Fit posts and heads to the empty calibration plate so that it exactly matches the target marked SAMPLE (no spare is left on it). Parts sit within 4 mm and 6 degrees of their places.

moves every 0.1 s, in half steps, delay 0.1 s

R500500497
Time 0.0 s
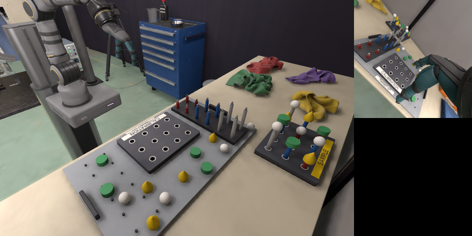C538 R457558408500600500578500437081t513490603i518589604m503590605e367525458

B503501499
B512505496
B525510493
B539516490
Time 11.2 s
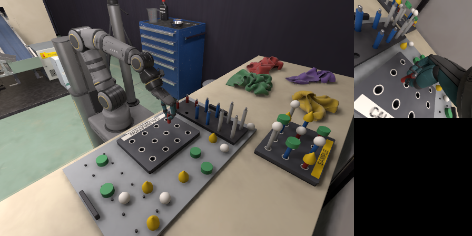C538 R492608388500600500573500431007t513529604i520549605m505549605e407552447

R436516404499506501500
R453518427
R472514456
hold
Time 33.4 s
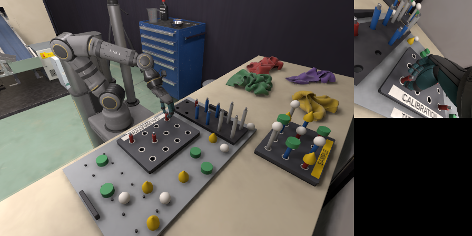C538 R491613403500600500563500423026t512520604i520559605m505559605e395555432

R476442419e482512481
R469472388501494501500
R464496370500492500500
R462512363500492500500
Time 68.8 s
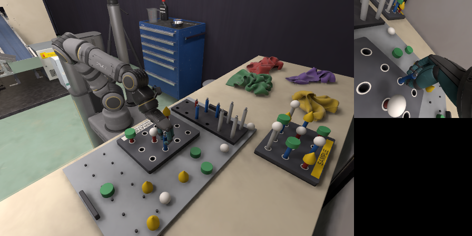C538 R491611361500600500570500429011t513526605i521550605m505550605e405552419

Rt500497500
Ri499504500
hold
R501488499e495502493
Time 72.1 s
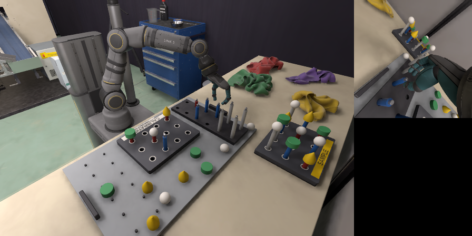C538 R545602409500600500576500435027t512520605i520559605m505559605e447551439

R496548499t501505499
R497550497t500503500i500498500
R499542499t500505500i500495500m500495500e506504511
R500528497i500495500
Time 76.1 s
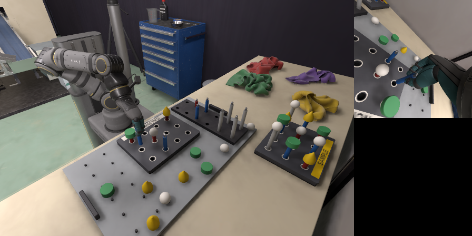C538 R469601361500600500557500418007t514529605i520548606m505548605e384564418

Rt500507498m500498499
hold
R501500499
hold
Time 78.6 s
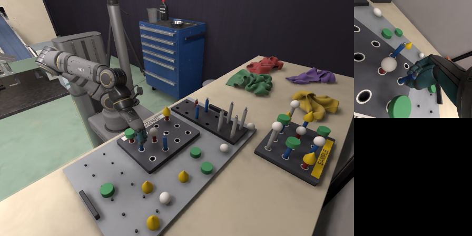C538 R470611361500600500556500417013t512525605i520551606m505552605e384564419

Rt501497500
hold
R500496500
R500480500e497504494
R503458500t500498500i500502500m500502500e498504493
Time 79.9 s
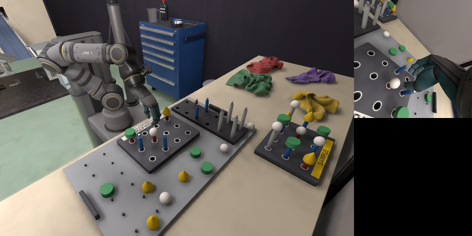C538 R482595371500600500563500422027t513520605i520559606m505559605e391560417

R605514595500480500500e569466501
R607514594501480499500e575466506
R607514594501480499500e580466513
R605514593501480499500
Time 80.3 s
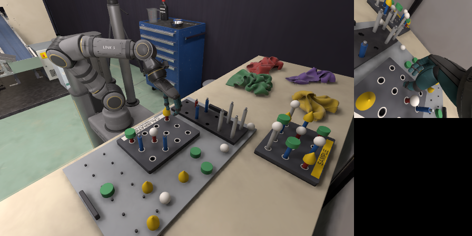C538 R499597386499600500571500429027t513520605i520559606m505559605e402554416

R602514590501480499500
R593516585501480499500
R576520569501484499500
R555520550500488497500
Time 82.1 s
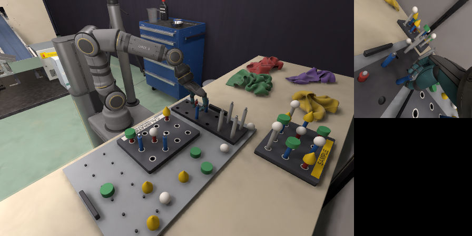C538 R523610407500600501581501441019t513524605i520555606m505556605e423548425

Rt500505500i500493500m500495500
R500502497t500505500i500493500m500495500
Rt500500499i500498499m500495500
Rt500504499i499496499m500499500
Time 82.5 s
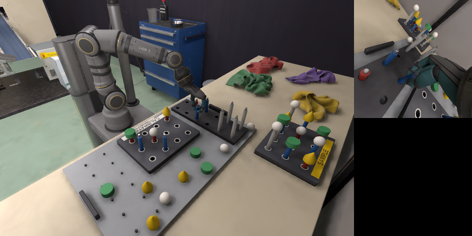C538 R523612407500600500581500442008t513528605i520548606m505550606e424548425

Rt501508497i499496498m500499498
Rt501508498m500500499
Rt501506499m500499499
Rm500498499
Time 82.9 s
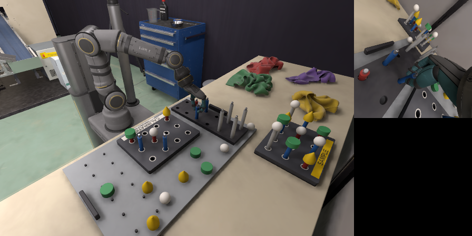C538 R523612406500600500581501442007t512529604i520547606m505550605e424548425

hold
hold
R500486500
R499468499
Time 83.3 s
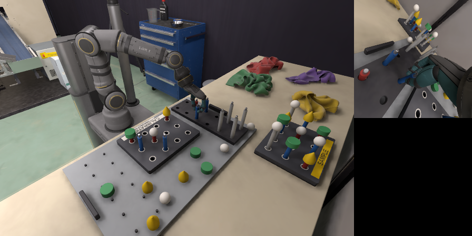C538 R523612406500600501581501442007t512529605i520547606m505550605e424548425

R493446493t501506498e481504480
R479434484
R453442465
R425460448
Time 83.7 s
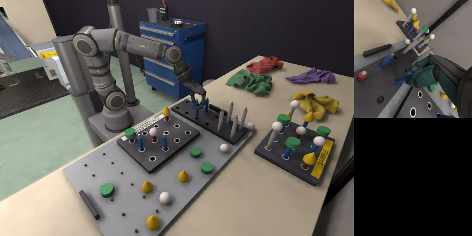C538 R522606406500600500581500442007t512529605i520547606m505550605e421548423

R406484437
R403502434e403536455
R418516445t501506498m500497499
R440520459
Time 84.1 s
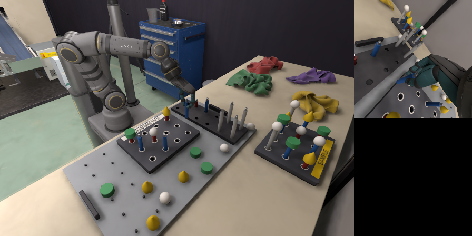C538 R509601398500600501581500442007t512529605i520547606m505550605e408552417

R465516476499500501500
R484510488
R494504495
hold
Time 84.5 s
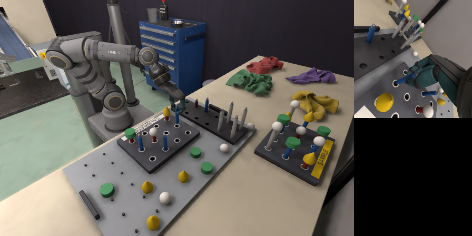C538 R501604393500600500581500442007t512529604i520547606m505550605e400556414

hold
hold
R501506501
R501514501
R501520501
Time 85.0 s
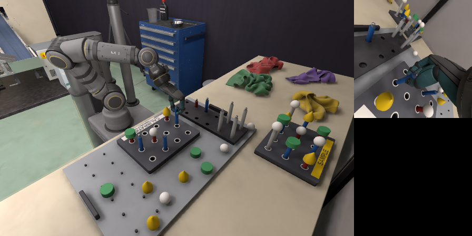C538 R501604393500600500581500442007t512529604i520547606m505550605e400556414

R501522499
R500522500
R500522500
R500522500
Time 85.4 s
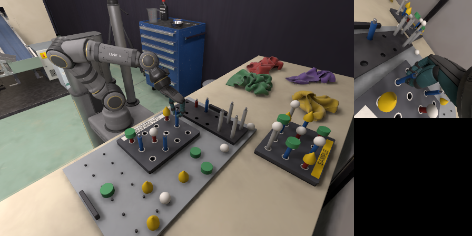C538 R501608393500600500581500442007t512529604i520547606m505550605e401555415

R500522500
R500516500
hold
hold
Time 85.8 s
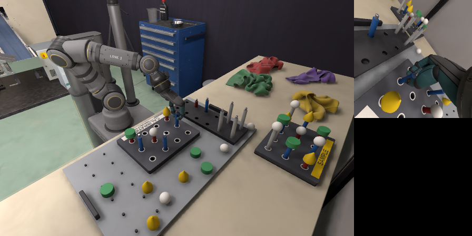C538 R501611393500600500581500442007t512529604i520547606m505550605e401555415

hold
Rt501505499i499497499m500498499
Rt500502500i500499500m500499500
Rt500499500i500501500m500501500
Rt500499500i500501500m500502500
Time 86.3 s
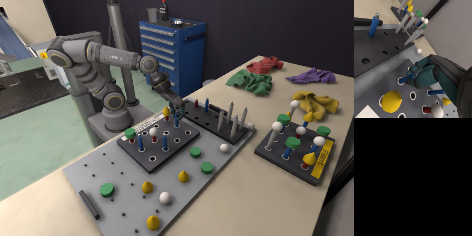C538 R501611393500600500581500442008t512528605i521548606m505550605e401555415

Rt500498500i500502500m500502500
Rt500498500i500503500m500503500
Rt500495500i500507500m500505500
Ri500507500
hold
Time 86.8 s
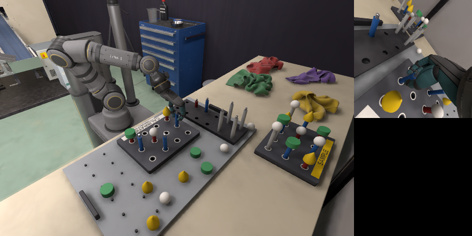C538 R501611394500600500581500442017t512524605i521553606m505555605e401555415

hold
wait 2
R501496499
R501478499
R503456500t501498500i499501500m500501500e497506489
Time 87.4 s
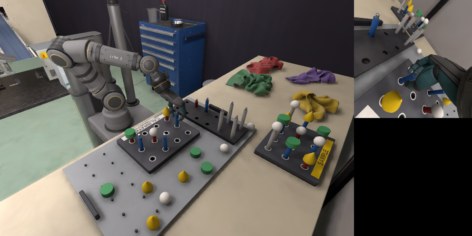C538 R501611394500600500581500442022t512522605i521557606m505557605e401555415

R512432508t501497500i499503500m500502500
R528422520500498500500
R557434544500496500500
R585458567500492500500t500499500
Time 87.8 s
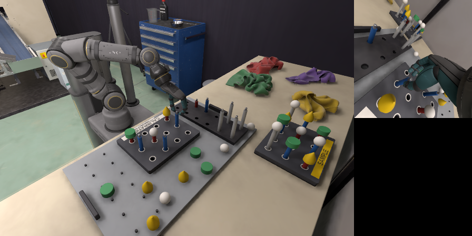C538 R503603394500600500581500442026t513520605i520559606m505558605e402555414

R606484583500492500500
R613502589500490500500
R613514589501490499500
R607520584501492499500
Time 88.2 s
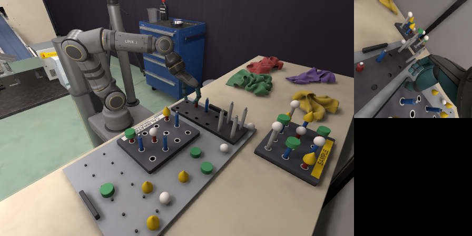C538 R517598405499600500583501445027t513520605i520559606m505559605e416549420

R587522568501494499500
R566522549501496499500
R538516529
R519510512
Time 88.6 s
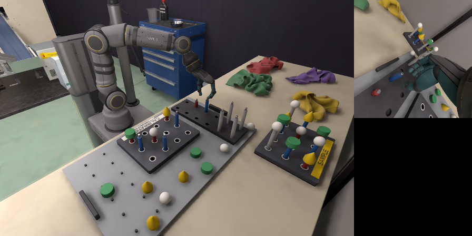C538 R532601417499600500586501448027t513520605i520559606m505559605e431547431

hold
hold
hold
hold
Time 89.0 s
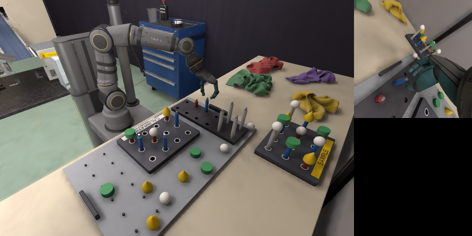C538 R535602419499600500586501449027t513520605i520559606m505559605e433548432

hold
R500516497
R498534496t500501500i500498499
R498548496t500505499i500496499m500498499
R497550497t500503500m500498500
R499540499t500505500i500496500m500496500
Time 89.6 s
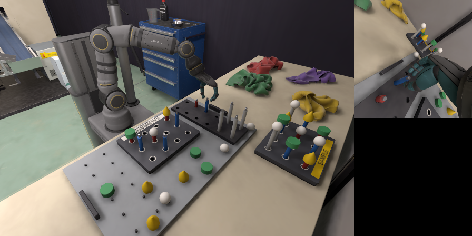C538 R535606419500600501586501449024t513521604i520557605m505558605e434548433

R499528499i500496500
Rt500504500i500496500m500496500
Rt500504500i500496500m500496500
R500502497t500504500i500496500m500496500
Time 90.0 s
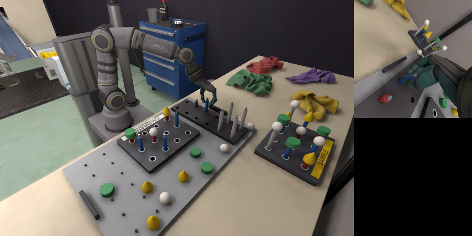C538 R535612419499600500586501449015t513526604i520553605m505554605e434548433

Rt500504500i500496500m500496500
Rt500501500m500496500
Rt500499500i500501500m500495500
Rt500505498i500499499m500500499
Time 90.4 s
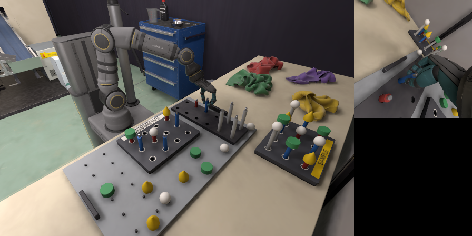C538 R535612419500600500586501449009t513528605i520549605m505550605e434548433

Rt500507498i500498499
hold
Rt500504499m500499499
Rm500498499
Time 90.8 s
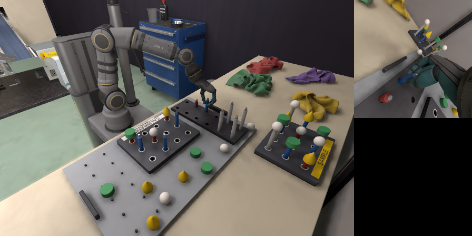C538 R535612419500600500586501449008t513530604i520550605m505551605e434548433

hold
R499490499
R499474499
R493448496
R481424488
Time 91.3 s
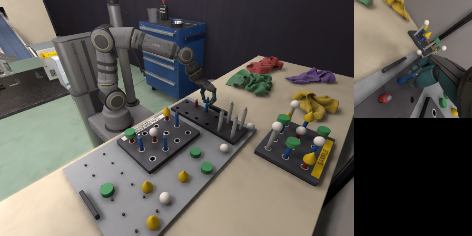C538 R535610419500600500586501449008t513530604i520550605m505550605e434548433

R456412477499502499500e448498450
R424416458500506500500e421504426
R397430444500510500500
R376446434500512500500t502504499i499497499
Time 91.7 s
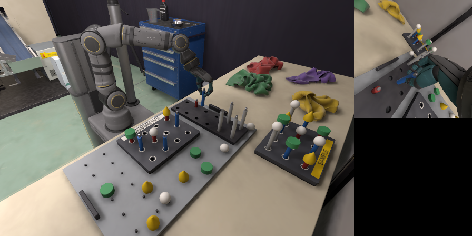C538 R528597415500600500585500448008t513530604i520550605m505550605e427547427

R369456430499514501500t502505499m500497499
R365462429499514501500e381548438
R363468430499514501500m500498500e384556452
R363472430500512503500t500505499i499496499e386562462
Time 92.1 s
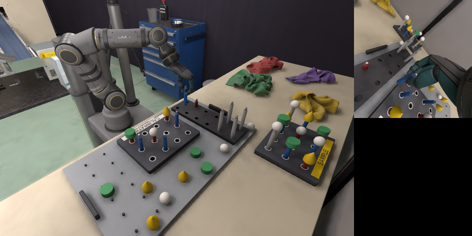C538 R507590405501600500581499442008t514530604i520550605m505550604e408552415

R366484433500512503500e393566476
R375502435500512503500e400568488
R398534448e415564496
R435570465500506503500e435552503
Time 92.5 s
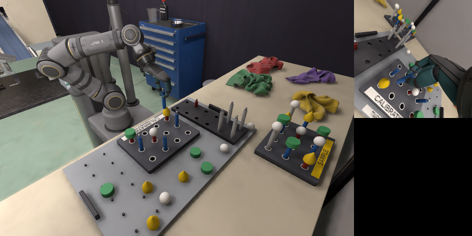C538 R486588396501600500577500437008t513529605i520549605m505550605e391562410

R465588482e455536505
R488588492e473522506
R497566497e485512505
Re493506502
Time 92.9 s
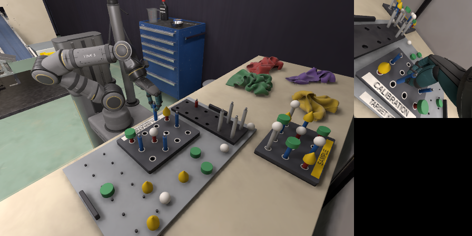C538 R480601392500600500576500435008t513529605i520549605m505550605e382570411

R500516500
hold
hold
R500500497
hold
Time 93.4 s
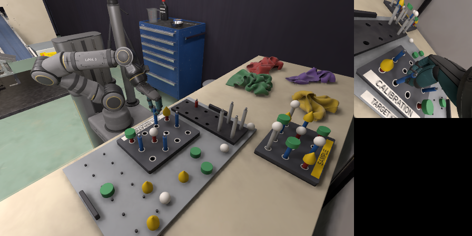C538 R480604393500600500576501435008t513529605i520549605m505550605e381570411

hold
R500508500
R501514501
R501520501
R500522500
R500522500
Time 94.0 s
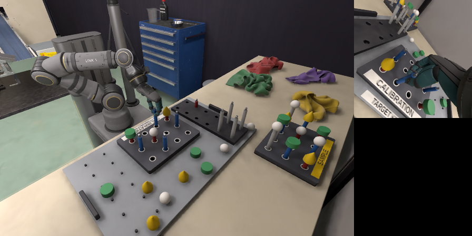C538 R480606393500600500576501435008t513529605i520549605m505550605e381570412

R500522500
R500522500
R501522499
R501516499
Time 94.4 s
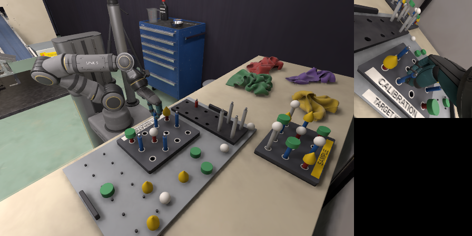C538 R480609393500600500576501435008t513529605i520549605m505550605e380571412

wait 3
Rt500503499i500499499m500499499
Rt501500500i500500501m500500501
Rt500499500i500501500m500501500
Rt500498500i500502500m500502500
Rt500498500m500503500
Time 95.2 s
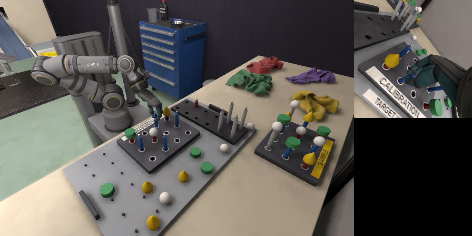C538 R480611393500600500576500435009t513529605i520550606m505550606e380571413

Rt500497500i500503500m500503500
Rt500494500i500505500m500505500
Rt500495500
hold
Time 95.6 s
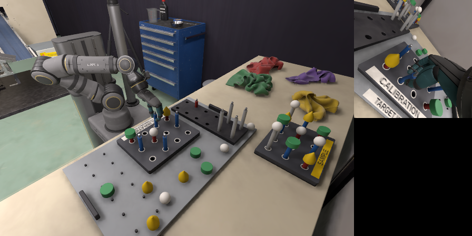C538 R480611393500600500576501435017t513525605i520554605m505554605e380571413

Rt500499500
R501488499
R501466499e501500493
R501438496t500495500i500505500m500505500e507496490
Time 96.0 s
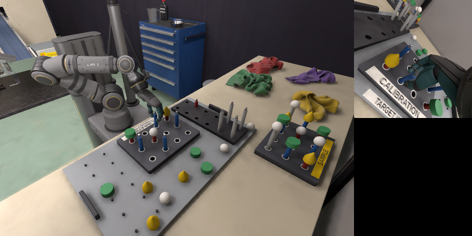C538 R480611393500600500576501435022t513522605i520556605m505557605e380571413

R504414490t500490500i500511500m500510500e514490488
R514410470500502500500t500490500i500511500m500510500e526478489
R531426436500504500500e542468487
R548454403e556460483
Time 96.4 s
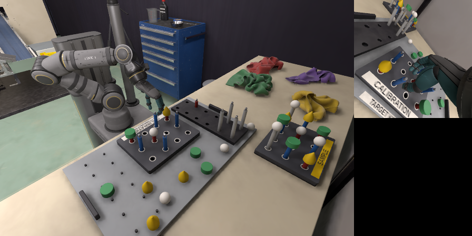C538 R480600392500600500576500435039t513514605i520566605m505565605e382569411

R556482378500506500500e565460478
R561502367499506499500e574462475
R563514362499506499500e579468469
R564520361497506500500e585474463
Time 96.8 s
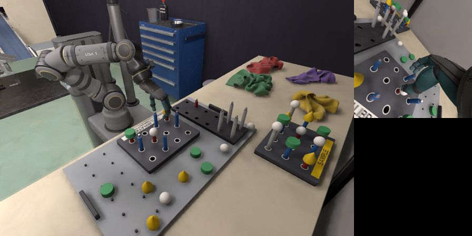C538 R488595375500600501574501433044t513511605i520568605m505568605e392563408

R565522359497506500500e588484456
R564526361496508499500e591496447
R563532362e588512439
R558548377497506497500e579526437
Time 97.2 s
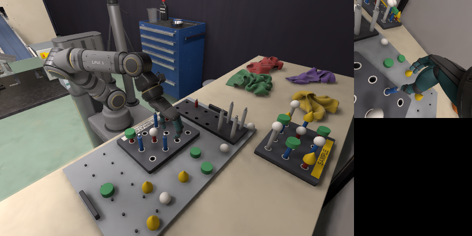C538 R497598354499600501572502431044t513511605i520568605m505568605e406560400

R549570396499504499500
R535582426499504499500
R519582458
R509564481
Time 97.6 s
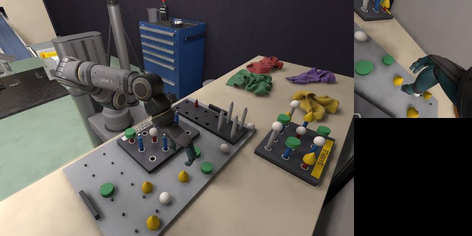C538 R505606336500600501570501429044t513511605i520568605m505568605e416565391

hold
R501518499
R500506500
hold
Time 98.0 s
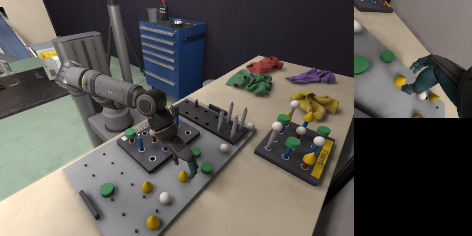C538 R506614334500600500570500428044t513511605i520568605m505568605e417566389

hold
hold
hold
R500518500
R500534500t500501500i500498500m500498500
